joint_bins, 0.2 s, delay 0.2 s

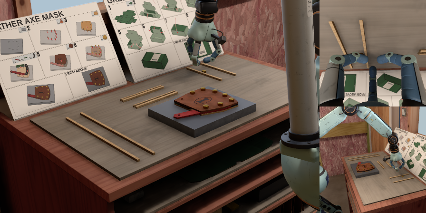R joints 16 43 84 8 36 -80, 579 -157 59, 17 0 -99, 52 85 9, 23, tips 0 -20 133, 17 10 132, -17 10 132. Torso joints 260. Base. Camera -636 973 630, 72 -57 -40, -63 -77 -4

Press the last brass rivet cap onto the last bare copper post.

130 135 117 128 130 126 42 128 128 128 128 128 128 128 128 128 128 128 128 128
